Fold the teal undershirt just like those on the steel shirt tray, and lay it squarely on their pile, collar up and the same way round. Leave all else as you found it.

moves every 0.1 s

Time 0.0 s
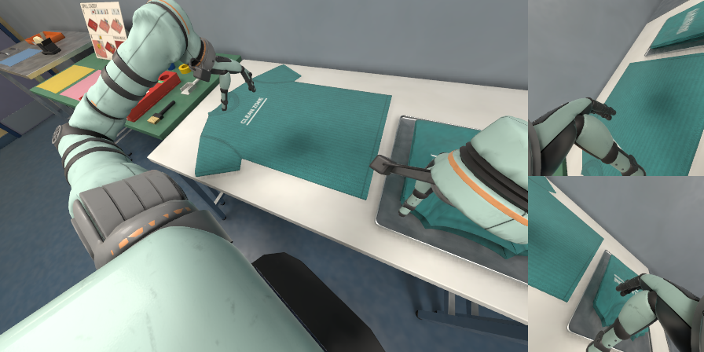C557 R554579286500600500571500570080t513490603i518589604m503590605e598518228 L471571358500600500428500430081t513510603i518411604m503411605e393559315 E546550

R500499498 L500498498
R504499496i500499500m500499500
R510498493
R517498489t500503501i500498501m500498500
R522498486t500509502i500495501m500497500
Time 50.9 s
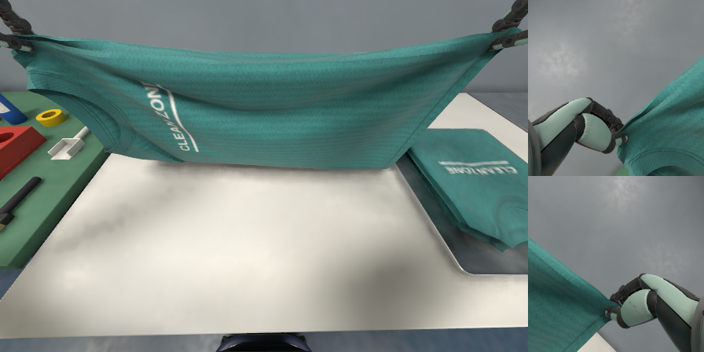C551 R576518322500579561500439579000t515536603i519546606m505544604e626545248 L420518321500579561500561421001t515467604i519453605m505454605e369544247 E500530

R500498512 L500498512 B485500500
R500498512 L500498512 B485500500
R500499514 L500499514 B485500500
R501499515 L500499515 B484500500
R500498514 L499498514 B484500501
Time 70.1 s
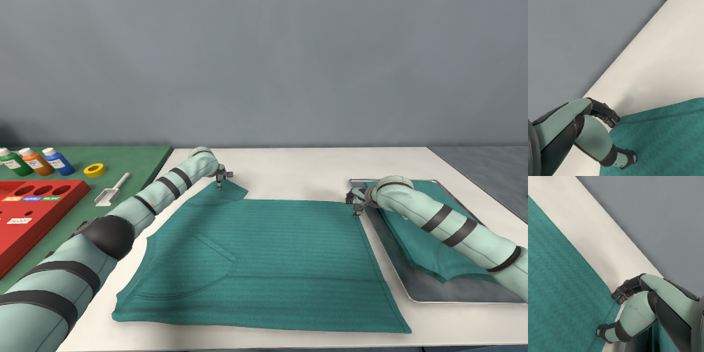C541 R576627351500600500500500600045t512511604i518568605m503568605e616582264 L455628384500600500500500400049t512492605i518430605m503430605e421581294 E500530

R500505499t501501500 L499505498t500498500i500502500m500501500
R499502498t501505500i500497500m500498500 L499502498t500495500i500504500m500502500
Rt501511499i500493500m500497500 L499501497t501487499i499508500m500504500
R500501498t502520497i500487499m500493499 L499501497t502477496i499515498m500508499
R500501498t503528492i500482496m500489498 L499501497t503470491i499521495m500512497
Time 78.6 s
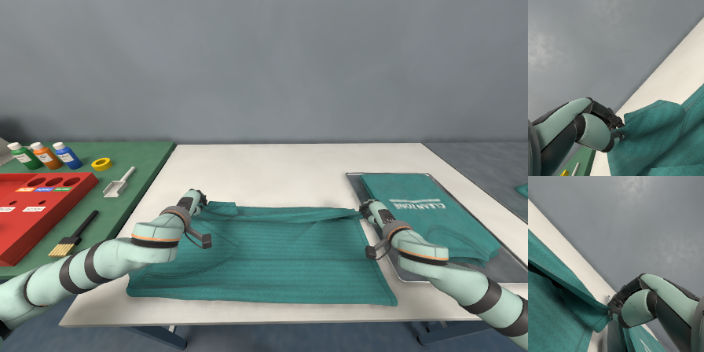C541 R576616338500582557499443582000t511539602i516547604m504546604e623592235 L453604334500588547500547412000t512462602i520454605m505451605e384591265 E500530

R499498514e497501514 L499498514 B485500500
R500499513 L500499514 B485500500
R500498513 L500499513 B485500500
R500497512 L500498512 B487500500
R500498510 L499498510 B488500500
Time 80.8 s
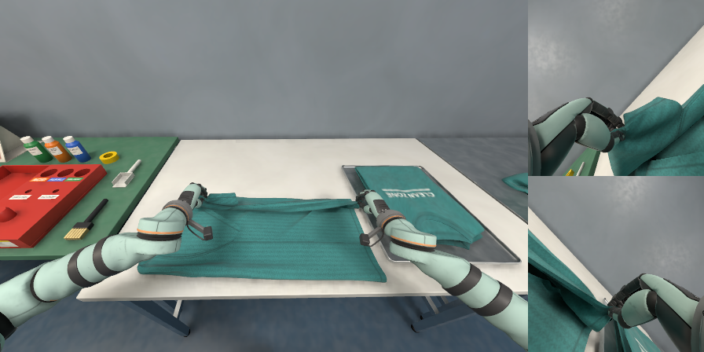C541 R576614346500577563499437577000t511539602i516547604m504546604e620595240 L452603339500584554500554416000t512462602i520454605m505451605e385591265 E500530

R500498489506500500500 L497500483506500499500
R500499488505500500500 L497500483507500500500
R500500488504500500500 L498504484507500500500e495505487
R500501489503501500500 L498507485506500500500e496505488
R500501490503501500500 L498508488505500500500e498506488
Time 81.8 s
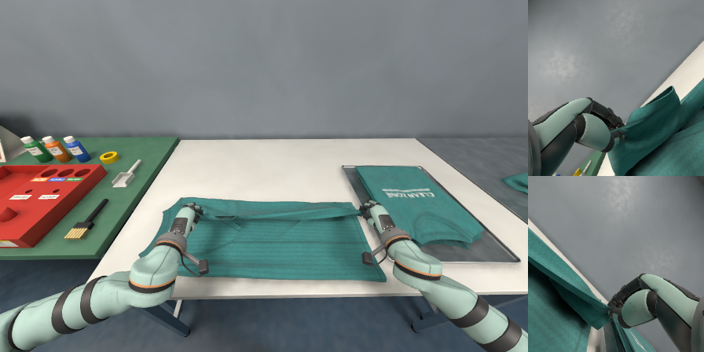C541 R576616338500571571500429571000t511539602i516547604m504546604e617602228 L450609329500575566500566425000t512462602i520454605m505451606e381596253 E500530

L500499499
hold
hold
L500498499501500500500
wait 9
R500500498 L499501498
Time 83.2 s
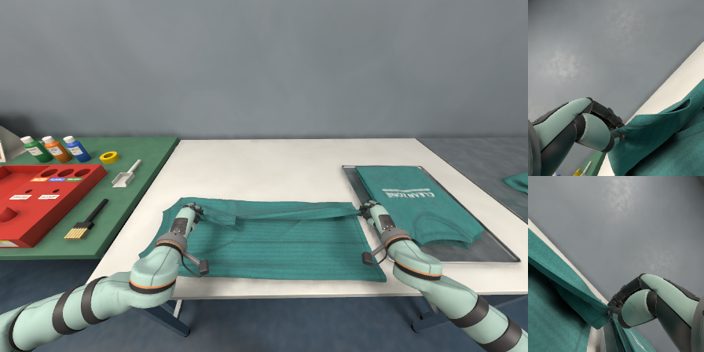C541 R576616338500571571500429571000t511539602i516547604m504546604e617602228 L450609329500574567500567426000t512462602i520454605m505451606e381597253 E500530

R500501498499500500500 L499504497499500500500
R500503499498500500500 L499507496
R500505499498500500500 L500509495499500500500
R500506499497500500500 L500511494499500500500
R499507499497500500500 L500513494498500500500
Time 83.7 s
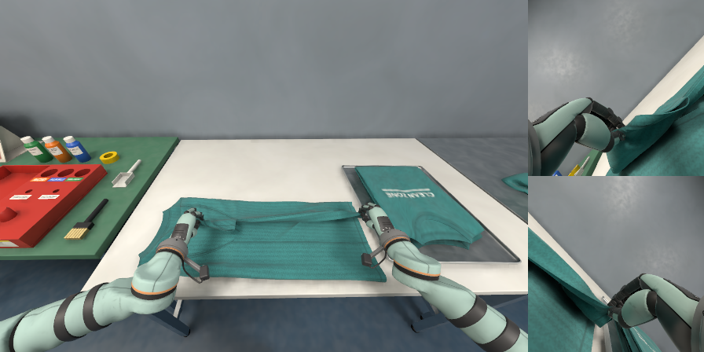C541 R576619338500573568500432573000t511539602i516547604m504546604e617602229 L450614327500575566500566425000t512462602i520454605m505451606e381598250 E500530

R499508499497500500500 L499514495498500500500
R500508499496499500500 L499514496498500500500e501502499
R500507500496500500500 L500513497498500500500e501501500
R500506500497500500500 L500511498498500500500e502502499
R500505500498500500500 L500508498498500500500e502502499
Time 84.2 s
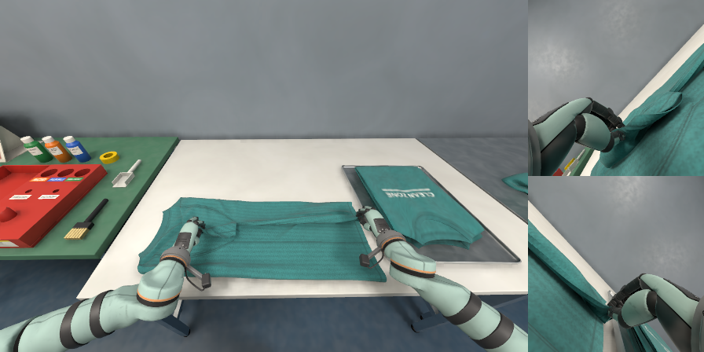C541 R576624338500578563500437578000t511539602i516547604m504546604e618602230 L450622325500578562500562422000t512462602i520454605m505451606e381600248 E500530

R500503500498500500500 L500505498e501501500
R500501499 L500502499
hold
hold
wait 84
R500498499t505522488i500483492m500493497 L499498499t505477488i496517492
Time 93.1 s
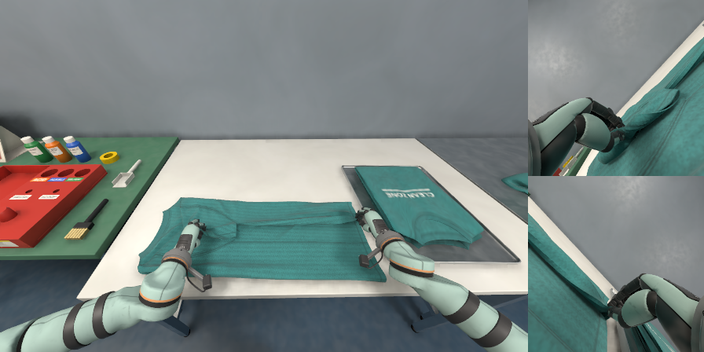C541 R576625338500579562500438579000t511539602i516547604m504546604e618601231 L450624325500579562500562421000t512462602i520454605m505451606e382600248 E500530

R500497499t504512495i501490496m500497499 L499497499t503487494i497510495m499507496
R499496499t502495501i500501500m500504501 L500496499t502504501i498499500m499499499
R499496499t501490502i499504501m500504501 L500496498t501509502i498497501m499499500
R500496498t501484502i499509501m500509501e503496502 L500497497t502516502i499491501m500494500
R500497496t500490502i500505501m500503501 L500497497t501511501i499495500m500498500
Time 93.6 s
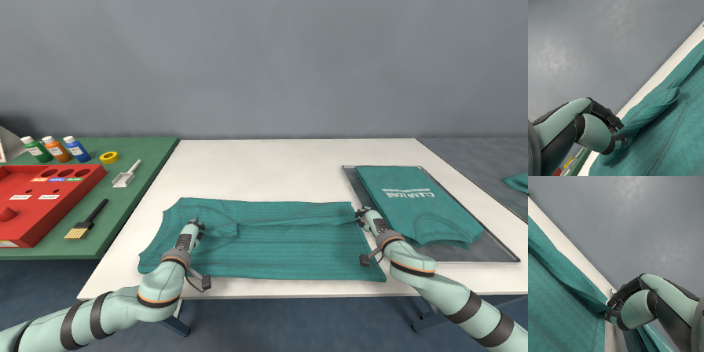C541 R576624338500579562500438579009t513529604i517551605m503552605e618600231 L450623325500579562500562421009t513471604i518450606m503449605e381600248 E500530

R500497494498500500500t500491501i500507500m500506500 L500497494498500500500t500509501i499493500m500494500
R500497491496500500500 L500497490496500500500t500504500i500495500
R500497487495500500500t500497500i500503500 L500496487495500500500m500496500
R500495485494500500500 L499496486494500500500i500499500
R500493485492500500500 L500494485492500500500
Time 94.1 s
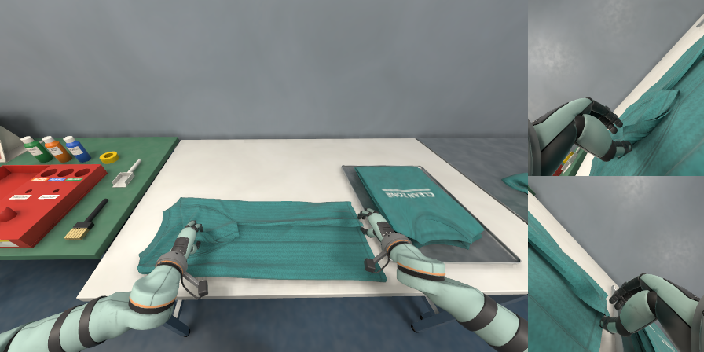C541 R576623332500583555500445583024t513521605i517558605m503557605e622596229 L450622319500583555500555417024t513479604i518442606m503443605e380600246 E500530

R499492485491500500500t500498500i500502500m500502500 L500492485491500500500t500502500i500498500m500498500e498497502
R499490488491500500500 L500490488492500500500e499496505
R500488491492500500500 L507487492493501500500e521530487
R500486494492500500500t500498500i500502500m500502500 L503485495492500500500t500503500i500498500m500497500e556570459
R500482498490500500500t500497500i500502500m500503500 L487483500490498500500i500498500e585576456
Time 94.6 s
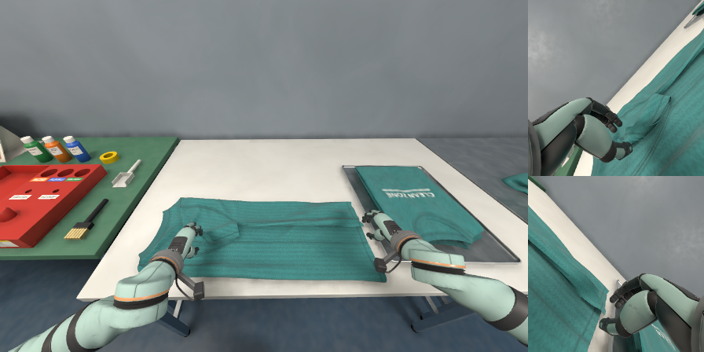C541 R576619326500591541500459591028t513519605i518560605m503560605e627585232 L452616313501591541499541409028t513481604i518440606m503440605e391614238 E500530

R500478502488500500500i500502500 L478482506490498501500t500503500i500498500m500497500e571545487
R500477507488500500500t500497500i500503500m500503500 L473482515491500501500t500503500i500497500m500497500e530511519
R499479511490500500500 L467482522491500501500t500503500e502493532
R498482514492500500500t500496500i500504500m500503500 L461485524492499500500t500504500i500497500m500497500
R497485513493499500500t500497500i500502500 L459488523494499500500
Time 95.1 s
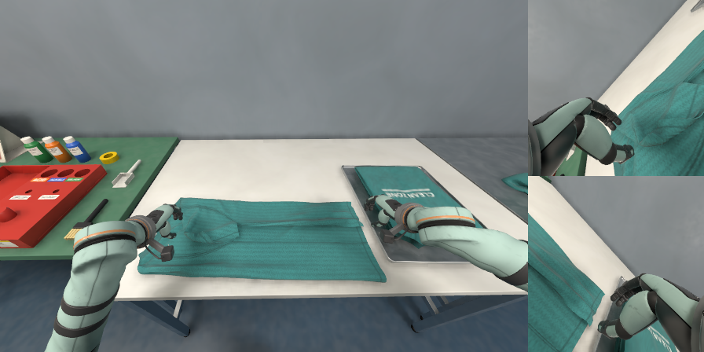C541 R576608330500597522500478597036t512515605i518564605m503564605e628572244 L435608322501597523500523403037t512485604i518436606m503436605e406622244 E500530

R496489510495499500500t500496500i500504500m500504500 L461491518495499500500t500504500i500496500m500497500
R497492507498500500500 L468494513496500500500
R498495504i500502500 L482497507
R499498501500500500500
hold
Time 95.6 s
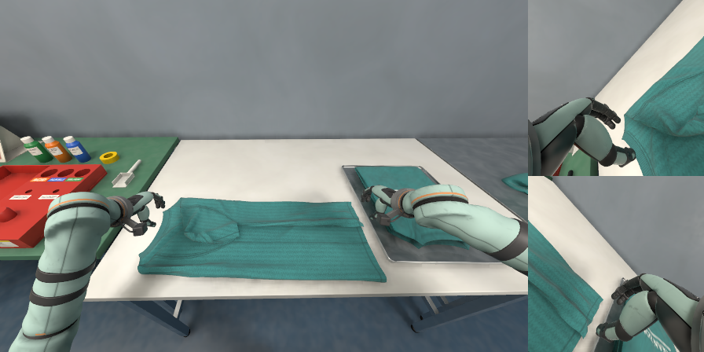C541 R575605334500598517500483598043t512511605i518567605m503568605e627571249 L422606328501599517500517401044t512489604i518432606m503433605e400616248 E500530

hold
hold
R499498498
R498498497500497500500 L502499500500503501500
R497498495499494500500t500499500 L505499501499506501500
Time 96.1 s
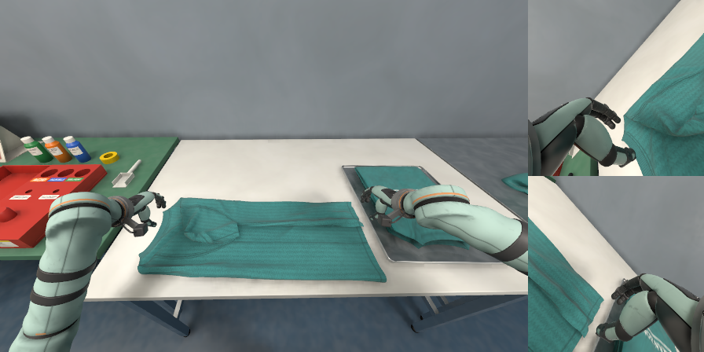C541 R574605333499599517497483598043t512511605i518567605m503568605e627571249 L423606329500599517497517401044t512489604i518432606m503433605e400616248 E500530

R495498493499492500500 L507500503499509500500
R493499491499489499500i500501500m500501500 L509501504499512500500t500499500i500501500
R492499489499487499500 L510501504498515501500
R490499487498485500500 L511501505498517501500m500501500
R489499487498485500500 L511502505498517500500e501497510
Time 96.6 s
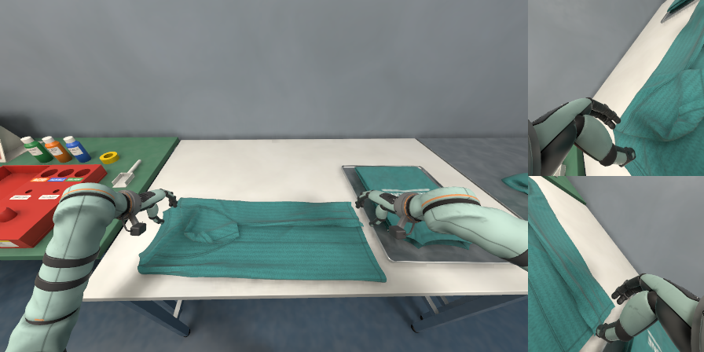C541 R570606328497599514473486595045t512511605i518568605m503569605e629567246 L428607331503599513470513405042t512488604i518433606m503433605e398614252 E500530

R488499487498485499500t500499500i500501500 L511502504498517500500t500499500i500501500e503497510
R487499486498484499500 L511502504498518501500e501496510
R487499486498484500500m500501500 L511502504498518501500
R487499486498485500500 L510503502498517500500
R487499486498485499500t500499500i500501500 L510503502498517500500i500501500
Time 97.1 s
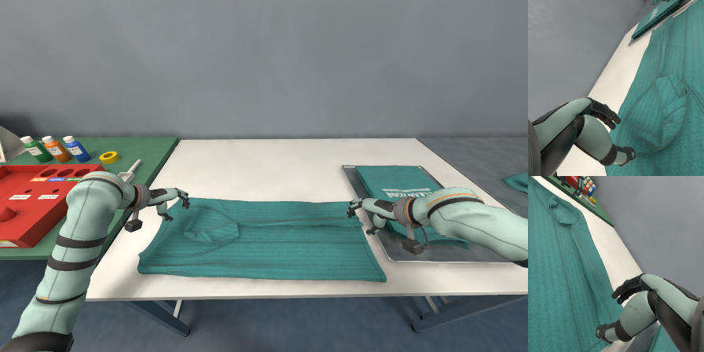C541 R563606320495599510446489583046t512510605i518569605m503569605e630563244 L435609333505600507440509421041t512488604i518434606m503434605e398611257 E500530

R485499485498484499500 L510503501498517501500m500501500
R483500484498483499500 L509503500499517501500
R481500483498483499500 L510505500499518501500t500499500e506497510
R479500481498483499500 L511506500499518502500e508498511
R476501480499483498500 L511506500499517502500e507497511
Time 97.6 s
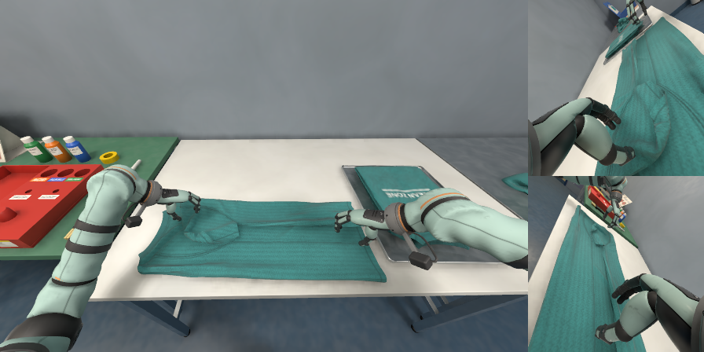C541 R552607311496600505422494562047t512509605i518570605m503569605e629564247 L441613334504600503416505445040t513487604i518435606m503435605e400608262 E500530

R474501479499482498500t500499500m500501500 L511506499499517501500i500501500e507497511
R474500480498482498500 L510506499500517501500
R475501480498483498500 L509506499500517501500
R477501481499483499500 L508506499499517502500
R478501482499482499500i500501500 L507506500499517502500t500499500m500501500
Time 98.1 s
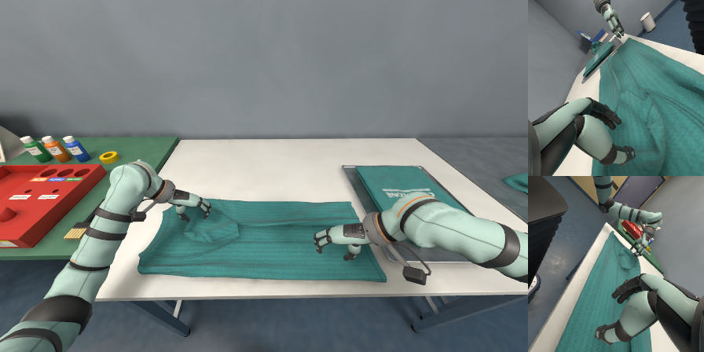C541 R539608300498600502405498532049t512509605i518570605m503570605e625570255 L446617334501600501403501476039t513487604i518435606m503435605e403606268 E500530

R480501484499483499500 L505506499500516501500
R481501485499484499500 L503507498500514501500
R480501483499486499500 L502508497500511501500
R481501483499488500500 L501509494500507500500
R487500488500490500500 L500507493500504500500e505505498
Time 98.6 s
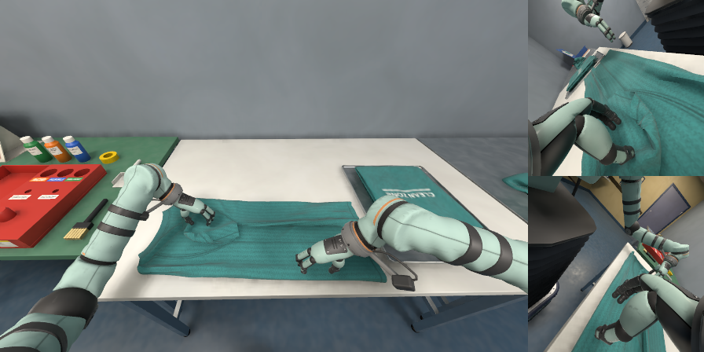C541 R528609292500600500400500505049t512509605i518571605m503570605e618575264 L447623332500600500400500497038t513486604i518435606m503435605e404605270 E500530

R493500493500493500500 L500504493500503500500
R497499496500496500500 L500502491500502500500
L500501489
R500499499 L500499486
L500498483
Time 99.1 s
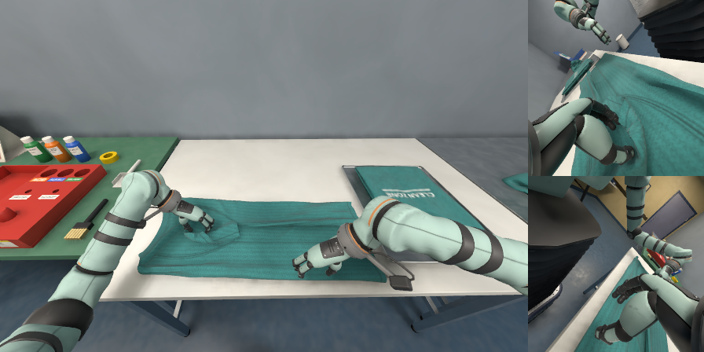C541 R527610291500600500400500500049t512509605i518571605m503570605e617576266 L447624327500600500400500500038t513486604i518435606m503435605e403607267 E500530

L500499482
L500499482
L501498482e496505489
L501499481e497505489
L501499481e495504489
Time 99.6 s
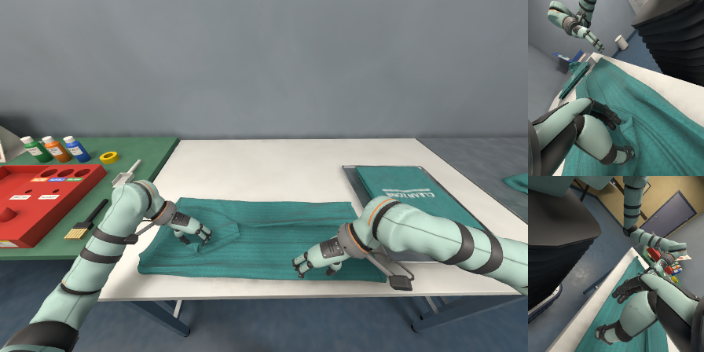C541 R527610291500600500400500500049t512509605i518571605m503570605e617576266 L448624317500600501400500500038t513486604i518435606m503435605e400610259 E500530

L501498482e495503490
L501498483e496503491
L501496485
L502492487
L503487489
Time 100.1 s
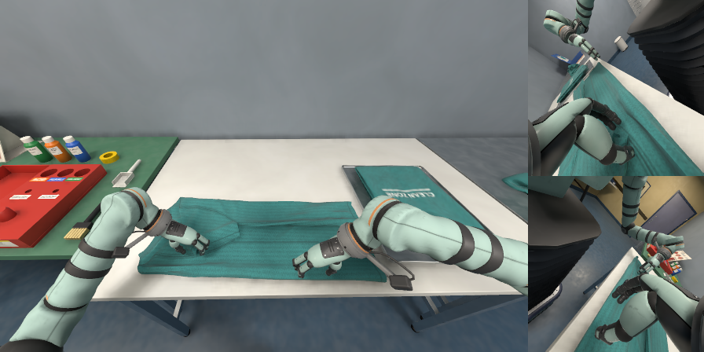C541 R527610291500600500400500500049t512509605i518571605m503570605e617576266 L449622309500600500400500500038t513486604i518435606m503435605e396611254 E500530

L505482493
L507478497
L509477501
L510480504e503490517
L507488503e505496511
